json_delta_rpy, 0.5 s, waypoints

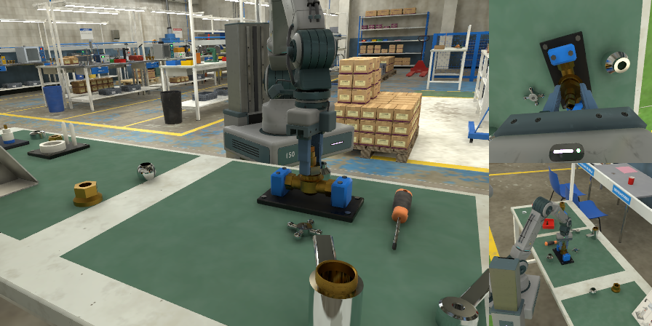R 458 -254 84, 0 0 -100, -32 95 0, 36. Base. Camera 964 -731 325, -80 51 -32, 54 84 -4

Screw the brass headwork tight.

{"arm": {"position": {"x": 0.7, "y": -0.5, "z": -0.2}, "rotation": {"roll": 0.0, "pitch": 0.0, "yaw": -64.0}, "grip": 0.00}, "base": {"forward": -0.2, "left": 0.0, "turn_left": 0.0}}
